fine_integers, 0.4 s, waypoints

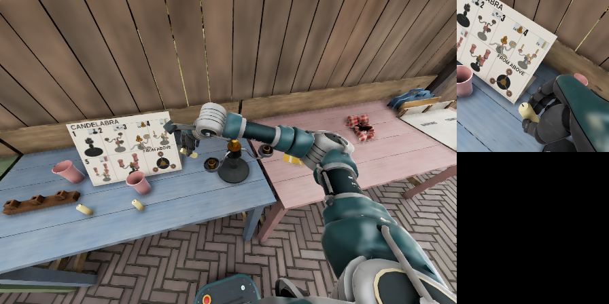R 550 32 239, -6 28 -96, 97 23 1, 16, tips 16 33 124, 21 65 126, 4 64 125, -13 58 121, -28 60 109. Base. Camera 132 -22 662, 66 -17 -74, -25 -97 0
55050,3167,23920,-17977,-22777,-2722,1614,1580,3349,12364,2094,6523,12585,357,6403,12547,-1262,5823,12149,-2764,6034,10949,0,0,0

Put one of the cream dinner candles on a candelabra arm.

51559,-4331,27569,-14666,-18896,-6527,116,1672,4543,11966,2037,5654,12354,384,6066,12418,-1263,5802,12149,-2760,6030,10951,5,20,1
